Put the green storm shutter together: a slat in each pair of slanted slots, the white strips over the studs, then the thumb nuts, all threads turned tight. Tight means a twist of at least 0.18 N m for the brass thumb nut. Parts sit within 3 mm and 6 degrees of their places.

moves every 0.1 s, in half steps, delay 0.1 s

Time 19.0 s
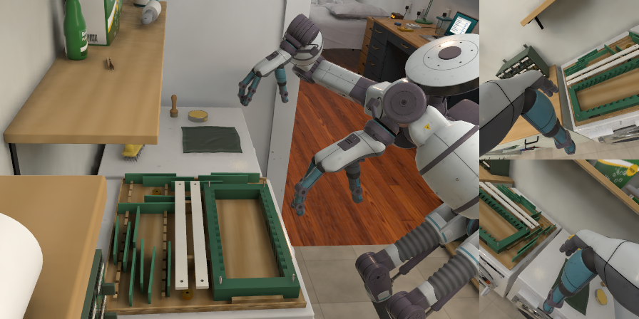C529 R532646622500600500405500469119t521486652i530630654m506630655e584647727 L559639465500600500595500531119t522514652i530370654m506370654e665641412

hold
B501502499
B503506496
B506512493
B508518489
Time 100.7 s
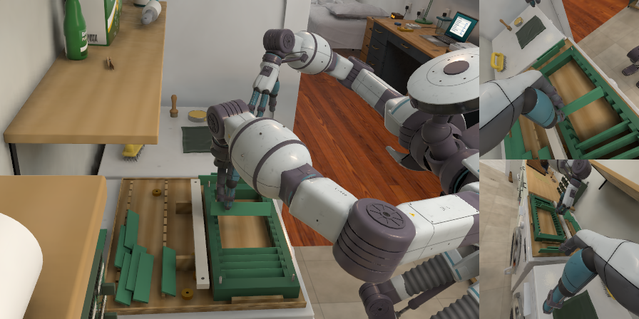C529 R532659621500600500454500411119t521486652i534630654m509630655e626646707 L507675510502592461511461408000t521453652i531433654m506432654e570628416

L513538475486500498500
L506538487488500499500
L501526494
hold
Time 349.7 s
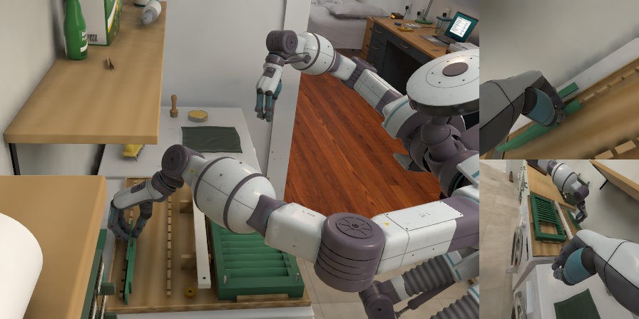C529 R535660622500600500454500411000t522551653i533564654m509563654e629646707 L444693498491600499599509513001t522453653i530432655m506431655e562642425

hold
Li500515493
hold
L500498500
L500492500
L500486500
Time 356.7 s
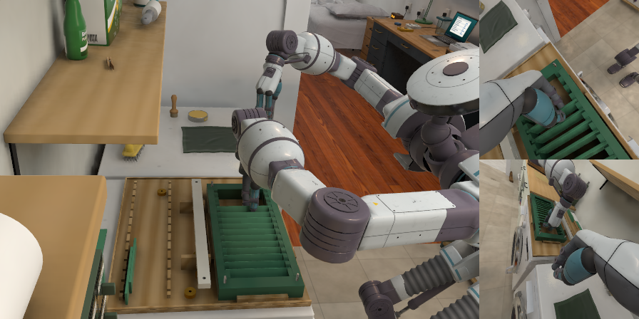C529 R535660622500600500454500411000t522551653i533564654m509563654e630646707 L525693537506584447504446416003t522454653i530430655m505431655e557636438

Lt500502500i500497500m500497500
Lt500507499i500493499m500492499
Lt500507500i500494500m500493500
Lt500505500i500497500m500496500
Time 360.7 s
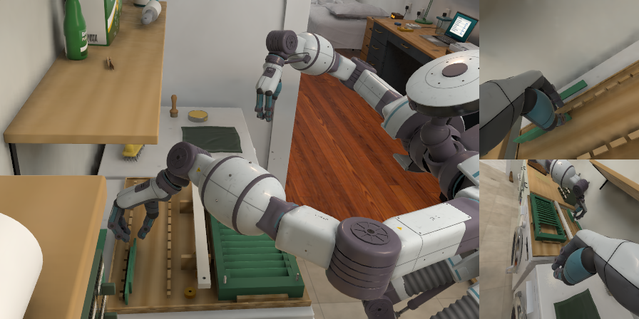C529 R535660622500600500454500411000t522551653i533564654m509563654e629647707 L448687490491600499599509513017t522460653i530423654m506423655e567639418

hold
L502508500
L506514501
L506524501
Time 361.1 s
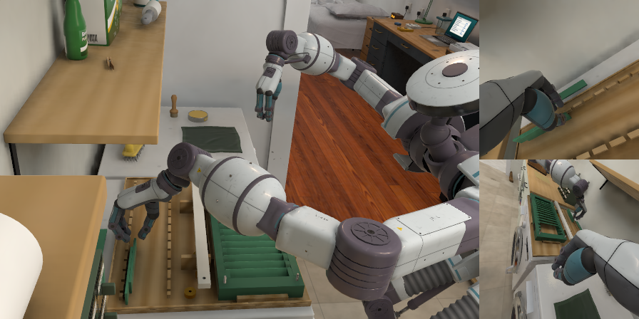C529 R535660622500600500454500411000t522551653i533564654m509563654e629647707 L449688490491600499599509513017t522460653i530423654m506423655e567639418

L502530500
L498524498
hold
L500498500
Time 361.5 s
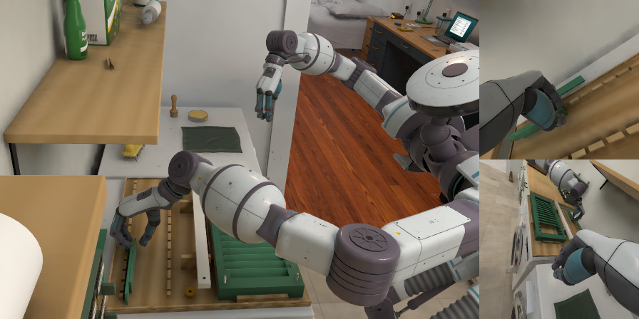C529 R535660622500600500454500411000t522551653i533564654m509563654e629647707 L449693490491600499599509513017t522460653i530423654m506423655e567642417

hold
hold
hold
Lt500496500i500503500m500504500
Lt500495500i500504500m500505500
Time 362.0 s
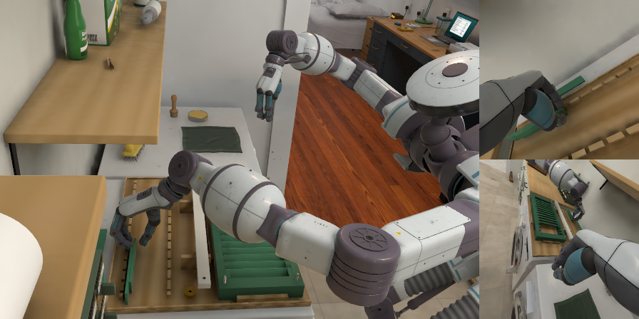C529 R535660622500600500454500411000t522551653i533564654m509563654e629647707 L449693490491600499599509513016t522460653i530424654m506423655e567642417

Lt500495500i500504500m500505500
Lt500495500i500505500m500505500
Lt500495500i500504500m500505500
Lt500495500i500505500m500505500
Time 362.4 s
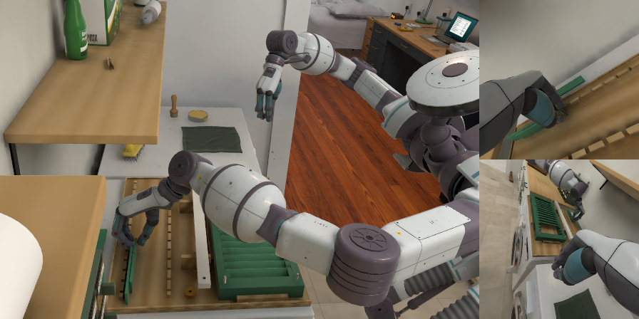C529 R535660622500600500454500411000t522551653i533564654m509563654e629647707 L449693490491600499599509513005t522455653i530429655m506429655e567642417

Lt500500499i500505500m500500499
Lt500495498i500503499m500502498
Lt501485495i500508497m500505498
Lt502476491i500512494m500508497
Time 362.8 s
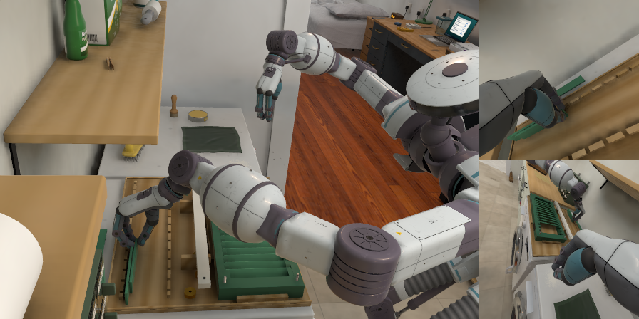C529 R535660622500600500454500411000t522551653i533564654m509563654e629647707 L449693490491600499599509513003t522455653i530432655m506431654e567642417

Lt503474490i499514493m500509496
Li499514494
hold
hold
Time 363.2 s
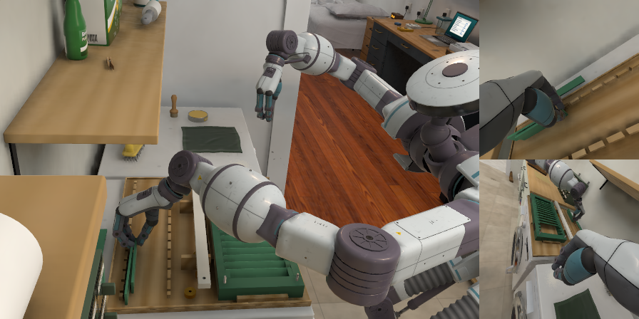C529 R535660622500600500454500411000t522551653i533564654m509563654e629647707 L449693490491600498599509513000t521452653i529432654m505431654e567642417

L501500506i500515494
L504498519
L502498534e490492517
L498498550e480492532
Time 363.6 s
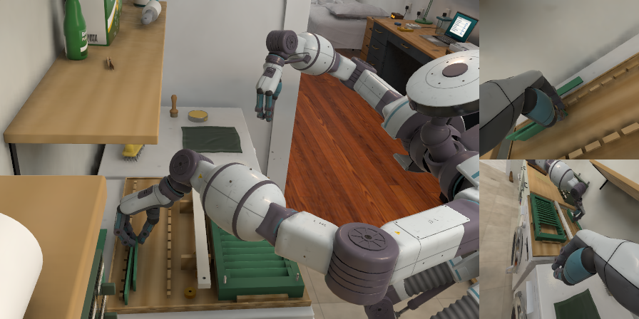C529 R535660622500600500454500411000t522551653i533564654m509563654e629647707 L449693493491600499599509513000t522452653i530431654m505431654e567642418

L493500560e475496541
L493502562e475498543
L495502562e477500542
L494498564e476496545
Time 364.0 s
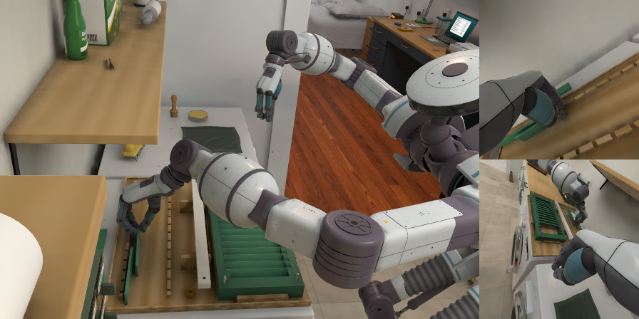C529 R535660622500600500454500411000t522551653i533564654m509563654e629647707 L448693506491600499599509513000t522452653i530431654m505431654e562641426

L493498560e479498544
L493500554e481500540
L494504546e484500536
L495500540
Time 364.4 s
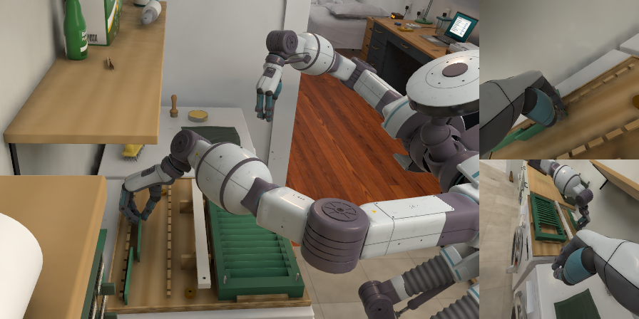C529 R535660622500600500454500411000t522551653i533564654m509563654e629647707 L447693518492600499599509513000t522452653i530431654m505431654e557641435

L497500526
L499500512
hold
hold
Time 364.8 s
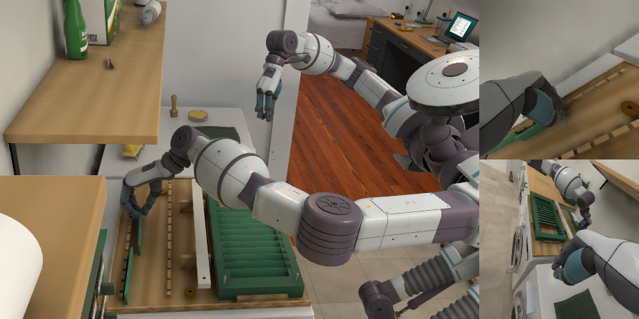C529 R535660622500600500454500411000t522551653i533564654m509563654e629647707 L446693523491600498599509513000t522452653i530431654m505431654e555641440

hold
hold
Lt502482494i500512496m501506498
Lt500494498i500504498m500502499
Lt500501500i500499500m500499500
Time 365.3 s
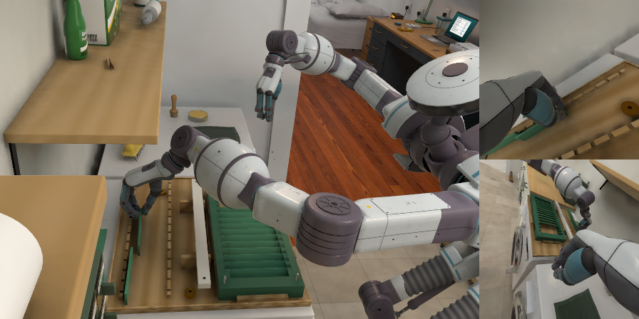C529 R535660622500600500454500411000t522551653i533564654m509563654e629646707 L446693523491600499599509513001t522452653i530431654m506431655e555641440

hold
Li500499500m500499500
Lt500500499i500499500m500499500
Lt500502500i500497500m500497500
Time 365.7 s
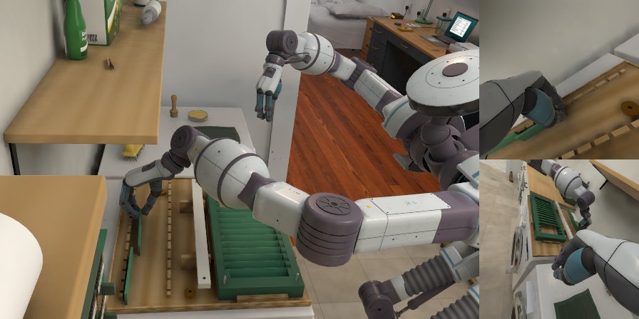C529 R535660622500600500454500411000t522551653i533564654m509563654e629646707 L446693523491600499599509513004t522454653i530429655m505430655e555641440

Lt500506500i500494500m500493500
Lt500506500m500495500
Li500497500
hold
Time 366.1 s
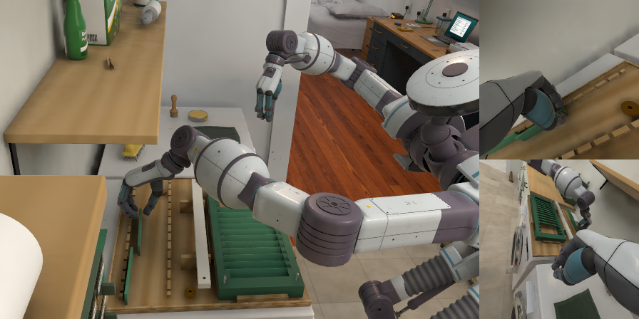C529 R535660622500600500454500411000t522551653i533564654m509563654e629646707 L446693523491600499599509513015t521459653i530424654m505424655e555641440

hold
L500498500
L500484498
L501470494
L505472476
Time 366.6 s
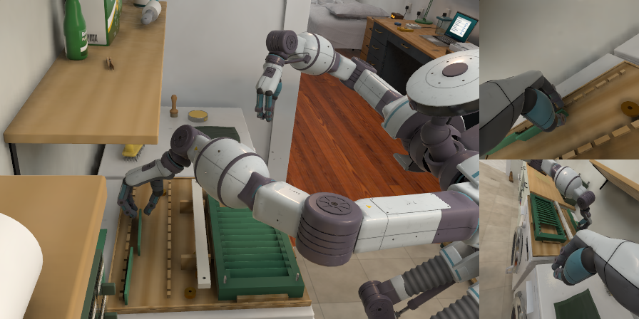C529 R535660622500600500454500411000t522551653i533564654m509563654e629646707 L446692523491600499599509513016t521460653i530424654m505424655e555640440

L507484457500498500500e516490466
L509494445e521492456
L509496445500498500500e519496460
L508496451e519502462
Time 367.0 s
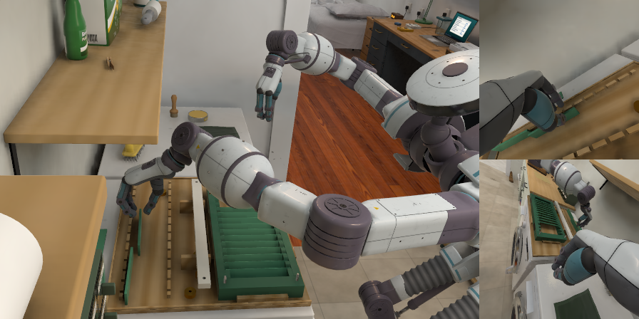C529 R535660622500600500454500411000t522551653i533564654m509563654e629646707 L448687515491600498599509514016t522460653i530424654m505424655e558638434

L507496461e516500470
L505498478
hold
hold
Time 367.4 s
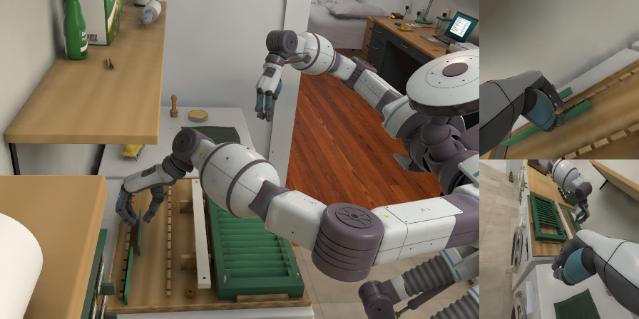C529 R535660622500600500454500411000t522551653i533564654m509563654e629646707 L449686506491600498598509515016t522460653i530424654m505424655e561638427

L498502500500498500500
L498500500
L500500500
hold
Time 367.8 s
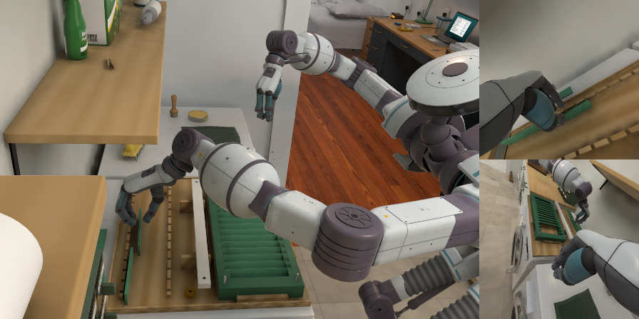C529 R535660622500600500454500411000t522551653i533564654m509563654e629646707 L449687506491600498598509515016t522460653i530424654m505424655e561638428

L500508500500500498500
L498518500
L498528500
L500532500
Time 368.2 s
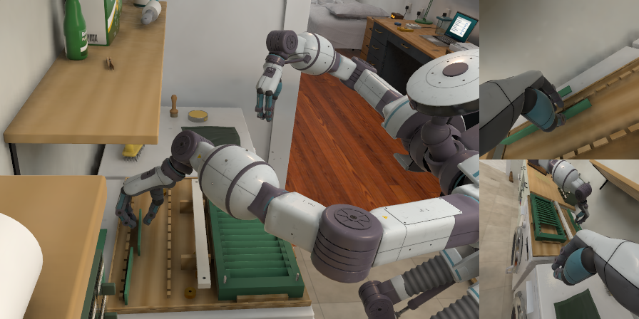C529 R535660622500600500454500411000t522551653i533564654m509563654e629646707 L449689506492600499598508515016t522460653i530424654m505424655e561639428

L500522500
hold
L500498500
hold
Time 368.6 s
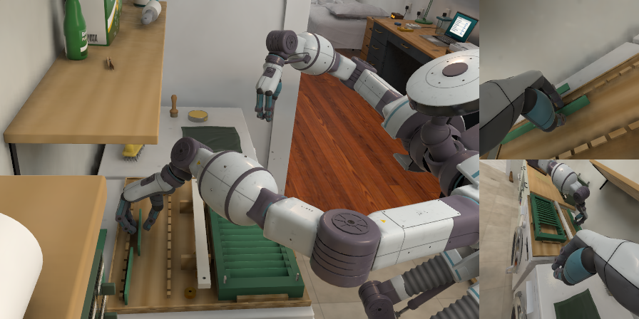C529 R535660622500600500454500411000t522551653i533564654m509563654e629646707 L449693506492600499598508515016t522460653i530424654m505424655e561642428

Lt500500501i500501500m500502500
Lt500496501i500505500m500506500
Lt500496500
Lt500494500i500505500m500506500
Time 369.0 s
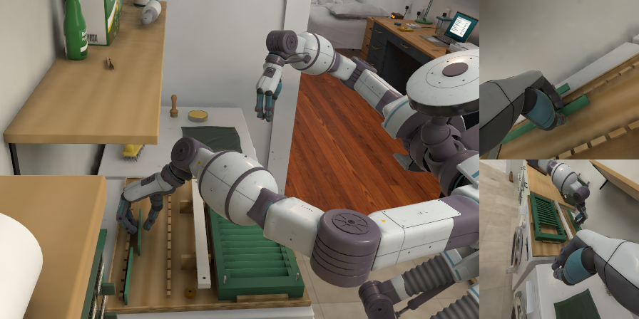C529 R535660622500600500454500411000t522551653i533564654m509563654e629646707 L449693506492600499598508515012t522459654i530426655m505427655e561642428

Lt500494500i500505500m500506500
Li500505500m500506500
Lt500500499i500505500m501501500
Lt500494498i500503499m501503498
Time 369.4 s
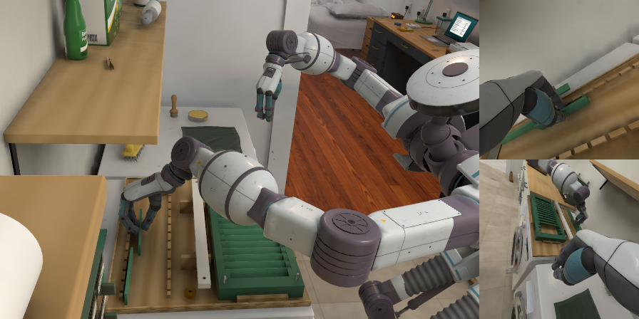C529 R535660622500600500454500411000t522551653i533564654m509563654e629646707 L449693506492600499598508515003t521455654i530432655m505432656e561642428

Lt501484495i499507497m501506497
Lt502475491i499512494m500508496
Lt503474490i499514494m500509496
Li500515493
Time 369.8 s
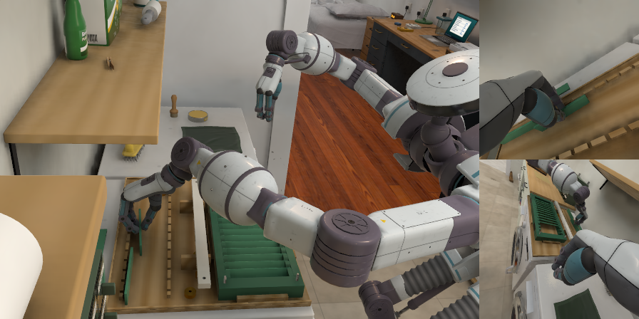C529 R535660622500600500454500411000t522551653i533564654m509563654e629646707 L449693506492600499598508515000t521453653i529432654m506433655e561642428

L500496500
L500474500e500482502
L500448500i499515494m501510495e502470502
L507426505e502462504
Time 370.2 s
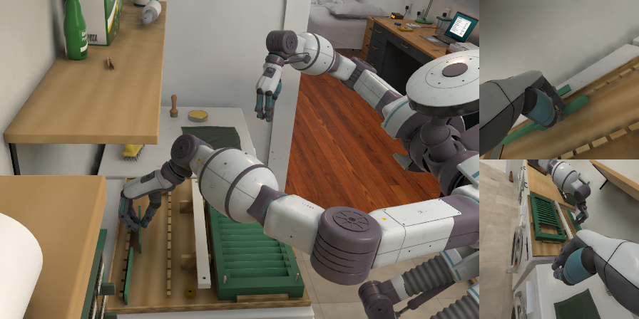C529 R535660622500600500454500411000t522551653i533564654m509563654e629647707 L449689506492600498598508515000t522453653i531432654m505433655e561640428

L515422510498504498500e506460501
L528448520495516493500e506470499
L539476529493528491500
L548494534491532489500
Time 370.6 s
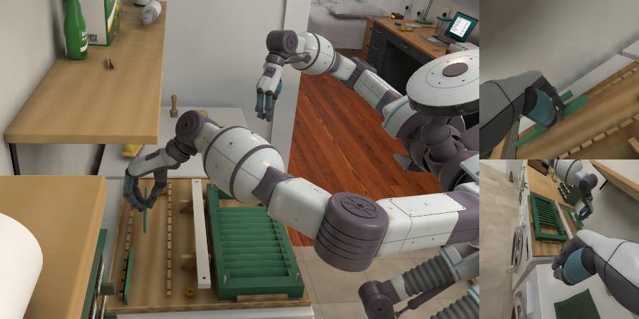C529 R535660622500600500454500411000t522551653i533564654m509563654e629647707 L453676509494600497600506507000t522453653i530432654m505433655e562633428

L554500537491532489500
L554498539492532487500
L554498537492534487500e502488500
L554498539491534489500
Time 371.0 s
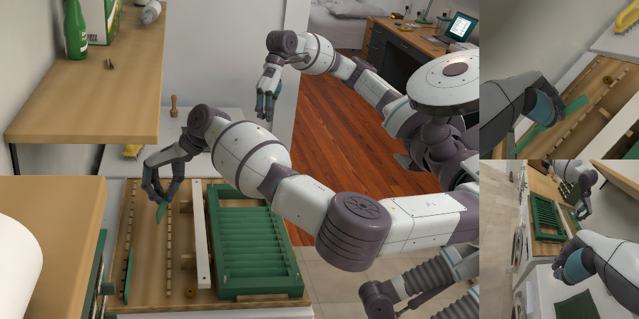C529 R535660622500600500454500411000t522551653i533564654m509563654e629646707 L465676517501600490598497482000t522453653i530432654m505433655e563632427

L554500537491532489500
L554500537492532487500
L554500539492532487500
L554500539492532487500e494492513
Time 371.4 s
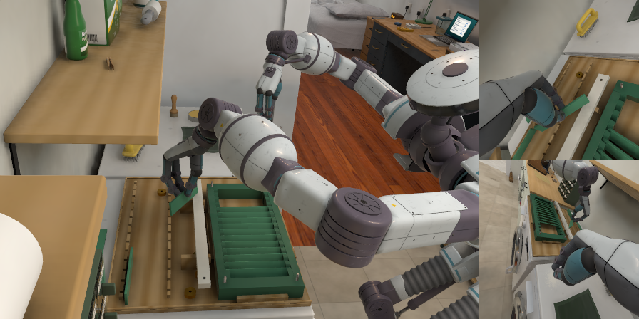C529 R535660622500600500454500411000t522551653i533564654m509563654e629646707 L477675525505598482590488459000t522453653i530432654m505433655e562630428

L554500539492532487500e494490515
L554498539492532487500e492496517
L554500539492532487500e492494519
L554502537492532487500
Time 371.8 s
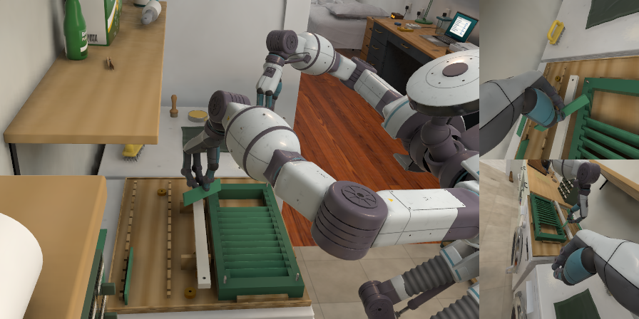C529 R535660622500600500454500411000t522551653i533564654m509563654e629646707 L490675533508596474576477439000t522453653i530432654m505433655e561628431

L554496539493532489500
L556500539491532489500
L556500539491532489500
L556500539492532487500e488492531
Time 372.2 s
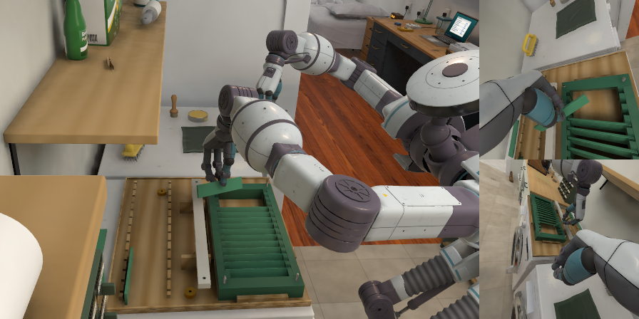C529 R535660622500600500454500411000t522551653i533564654m509563654e629647707 L502675541508594465557467425000t522453653i530432654m505433655e559628436

L554502537492532487500
L552504535491534489500
L547512530491532489500
L534522520491530489500
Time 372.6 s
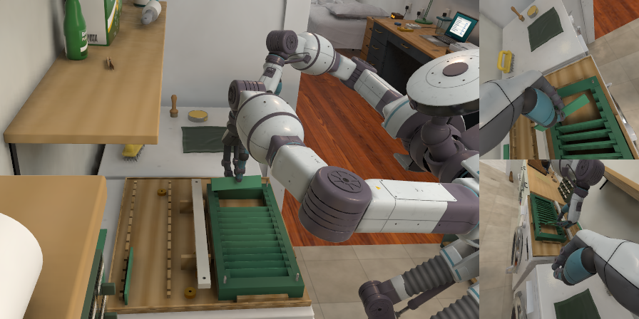C529 R535660622500600500454500411000t522551653i533564654m509563654e629646707 L513676548506590457533458416000t522453653i530432654m505433655e556627443

L523532511491530489500
L512534501493524489500
L504528497495516493500e495514507
L500518496e498506504
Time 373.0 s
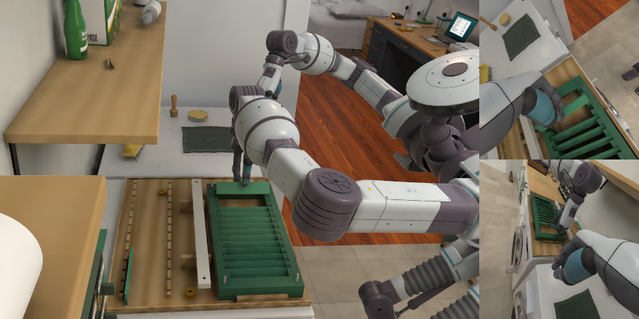C529 R535660622500600500454500411000t522551653i533564654m509563654e629646707 L518682550503587451513451414000t522453653i530432654m505433655e554631448

L500506498500502498500e500500500
hold
L500498500500500500500
hold
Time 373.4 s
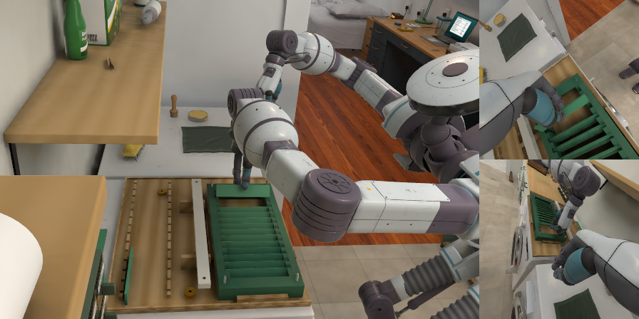C529 R535660622500600500454500411000t522551653i533564654m509563654e629646707 L518683549503587451510451414000t522453653i530432654m505433655e553632448

hold
L500502500498504500500
L500504500496506500500
L498504500496506500500
L498504500496506500500
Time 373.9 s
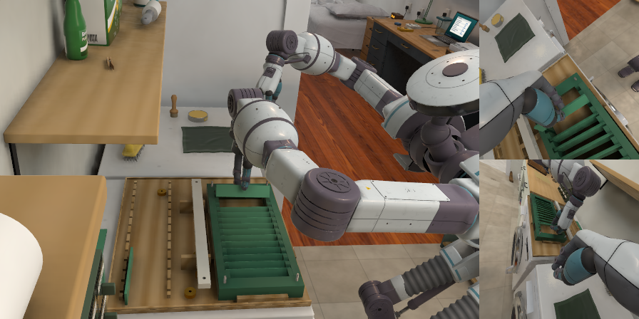C529 R535660622500600500454500411000t522551653i533564654m509563654e629646707 L518684549502586450509450414000t522453653i530432654m505433655e553632449

L500506498498504500500
L503508494
L503506494
L504506497
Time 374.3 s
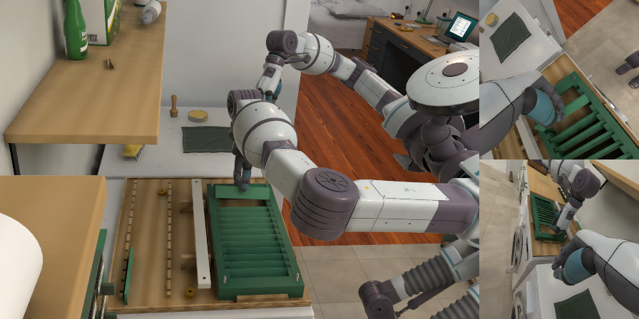C529 R535660622500600500454500411000t522551653i533564654m509563654e629646707 L518685549501585448506448415000t522453653i530432654m505433655e553632449

L503508494500498498500
L499512492501496494500
L499516488
L500516486500498496500
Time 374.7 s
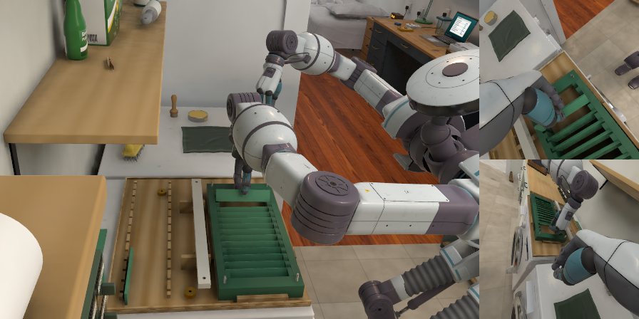C529 R535660622500600500454500411000t522551653i533564654m509563654e629646707 L518687547503586448506448415000t522453653i530432654m505433655e553634448

L499514488
L499514490
L501510494t502476491i499516493
hold
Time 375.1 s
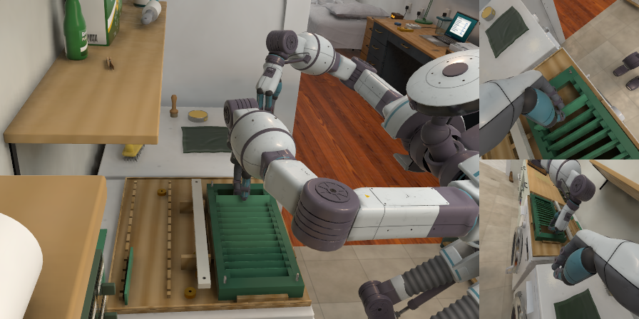C529 R535660622500600500454500411000t522551653i533564654m509563654e629646707 L518690545505586449506448415000t522453653i530432654m505433655e553636446

hold
hold
Lt501488496i499508497m501505498
Lt500499500i500500501m500501500
Lt500501500i500499500m500499500
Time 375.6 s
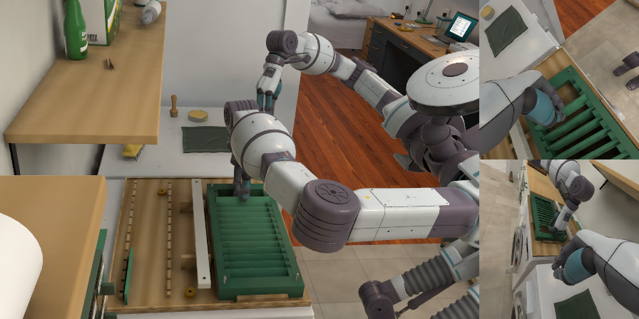C529 R535660622500600500454500411000t522551653i533564654m509563654e629646707 L518691545505586449506448415001t522453653i530432654m505433655e554637445

hold
Lt500500499i500499499m500499499
Lt500500499m500499500
Lt500504500i500495500m500494500
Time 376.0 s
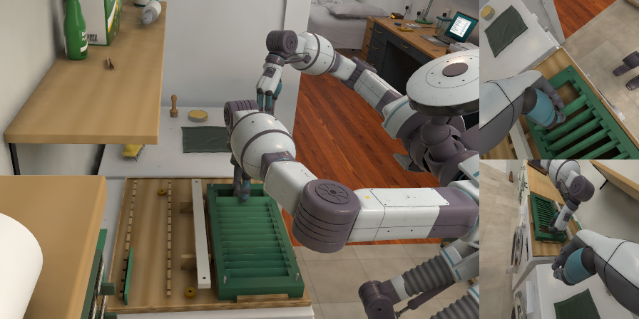C529 R535660622500600500454500411000t522551653i533564654m509563654e629646707 L518691545505586449506448415004t522455653i530430654m505431655e554637445

Lt500507500i500492500m500491500
Lt500506500i500494500m500493499
Lt500502500i500498500
Lm501496501
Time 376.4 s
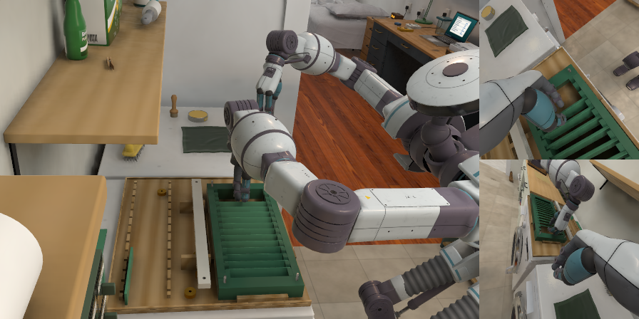C529 R535660622500600500454500411000t522551653i533564654m509563654e629646707 L518690544505586449506449414016t521461653i530423654m505426654e554636445

Lm501496501
L499492508
L498472520m500496501
L494456519502494502500m500498501e498470518
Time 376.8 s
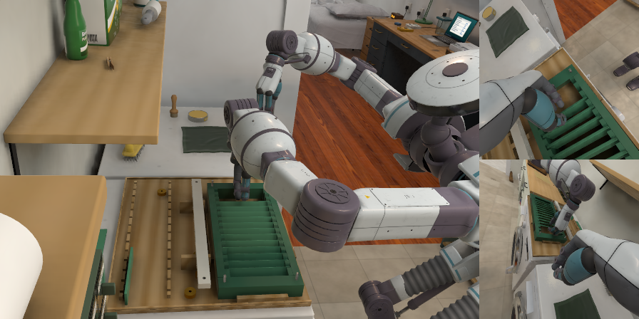C529 R535660622500600500454500411000t522551653i533564654m509563654e629646707 L518689545505586449506449414017t522461653i530424654m506423654e554636446

L489450505505484507500m500501500e507466495
L477460477507474509500e514478471
L460480449509468511500e520492448
L448498431511466511500m500501500e526504433
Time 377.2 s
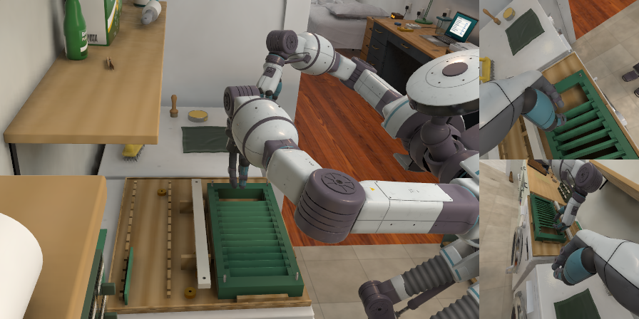C529 R535660622500600500454499411000t522551653i533564654m509563654e629646707 L514680545508588453521452415017t522460653i530424654m506423655e555630445

L444504427510466513500e526506437
L444500429508466513500e527502441
L446500431508466513500
L446498431510466513500
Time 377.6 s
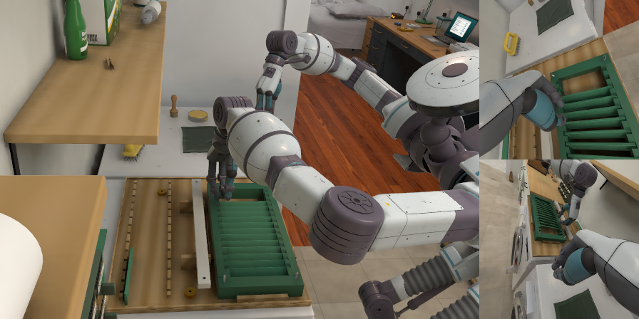C529 R535660622500600500454500411000t522551653i533564654m509563654e629647707 L502680529511592462547462420016t522461653i530424654m506423655e560631431

L446500429510466513500
L446502429508466513500
L446502431508466513500e527504457
L448502431508466513500e525502463
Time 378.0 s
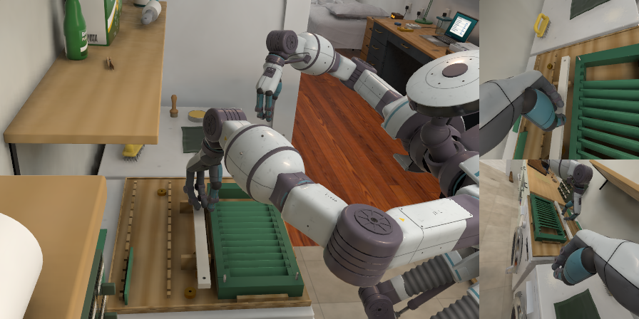C529 R535660622500600500454500411000t522551653i533564654m509563654e629647707 L490680514511595472569473433016t522460653i530424654m506423655e566634420

L448500431508466513500e524504465
L448502431510466513500e524510465
L446502431510466513500e524510467
L446502429508466513500
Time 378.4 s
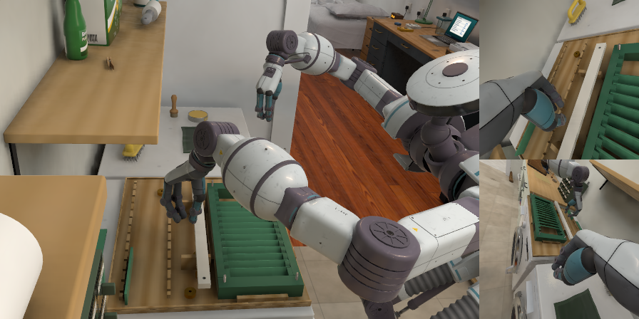C529 R535660622500600500454500411000t522551653i533564654m509563654e629646707 L478681500508598482586484452016t522460653i530424654m506423655e571635413

L448500431508466513500
L448502431508466513500
L448502431508466513500
L448502431508466515500e514502484
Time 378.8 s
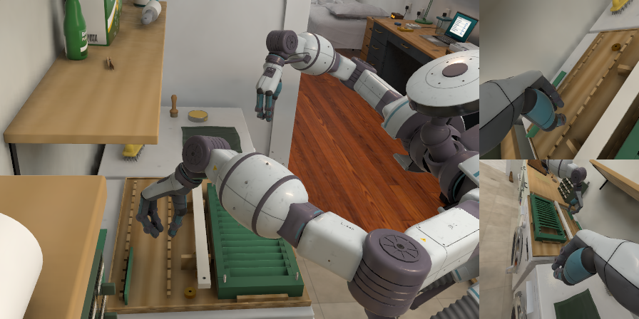C529 R535660622500600500454500411000t522551653i533564654m509563654e629647707 L466681485503600490597495476016t522460653i530424654m506423655e575638407

L448502431508464515500
L449500435508466513500
L453506438508468513500
L462516451507474511500
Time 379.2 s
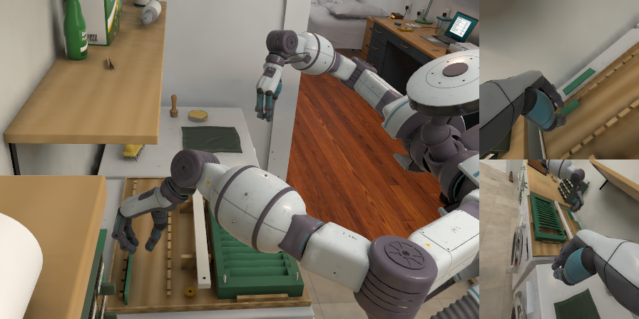C529 R535660622500600500454500411000t522551653i533564654m509563654e629646707 L455681470495600497600505501016t522460653i530424654m506423655e577639405

L477532471503484506500
L491532489
L498516498
hold
